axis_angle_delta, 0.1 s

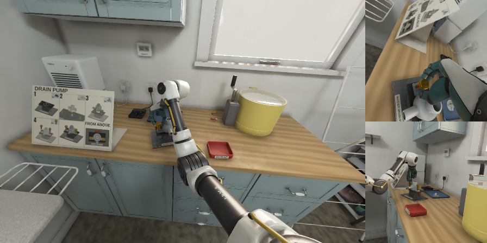R 644 -251 126, 0 0 -100, 82 57 0, 27, tips 15 26 124, 25 68 125, 6 68 125, -10 40 61, -21 40 54. Base. Head -32 28. Camera 122 -52 504, 69 -46 -55, -53 -85 5

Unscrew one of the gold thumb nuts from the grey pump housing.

position: 0.1 0.0 0.1; rotation: 0.01 0.00 -1.00 31.4; gripper: 2.8; thumb: 0.1 0.0 0.0; index: 0.0 0.0 0.0; middle: 0.0 0.0 0.0; ring: 0.0 0.0 -0.1; little: 0.1 0.0 -0.1
base: 0.0 0.0 0.0
